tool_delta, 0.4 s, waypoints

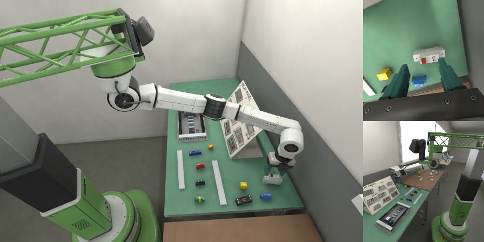R 373 771 439, -2 100 2, 99 2 -13, 57. Base. Camera 877, -6 68 73, 100 9 0

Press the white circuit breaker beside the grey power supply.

R500510505498498500500 B500500500
